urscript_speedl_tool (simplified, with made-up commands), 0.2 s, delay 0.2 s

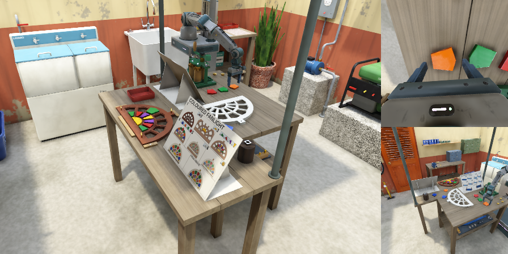R 345 833 1972, -1 100 -1, -81 -1 -59, 89. Base. Camera 870, 1 53 85, 100 -3 0

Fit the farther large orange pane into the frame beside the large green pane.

speedl(in_tool([-0.001, -0.002, 0.027, 0.00, 0.00, 0.00]), a=5)
rq_move(48)
set_base([0.000, 0.000, 0.00])
